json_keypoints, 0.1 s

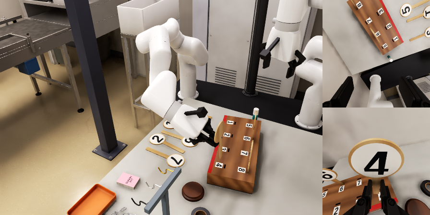R 663 34 1002, -3 89 -45, 97 -8 -23, 17. L 383 170 1158, 1 -2 -100, -43 -90 1, 89. Camera 1354 257 1628, -71 -43 -56, -48 87 -6
{"right": {"points": [666.4, -73.8, 1055.1, 645.0, 35.1, 1005.8, 680.8, 32.0, 997.3]}, "left": {"points": [382.5, 171.8, 1278.2, 359.6, 120.6, 1159.0, 407.0, 218.8, 1157.5]}}

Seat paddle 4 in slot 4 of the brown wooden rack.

{"right": {"points": [670.5, -63.7, 1054.7, 650.2, 42.6, 1002.0, 670.1, 43.4, 999.7]}, "left": {"points": [382.5, 172.0, 1278.2, 359.6, 120.7, 1158.9, 407.0, 218.9, 1157.5]}}
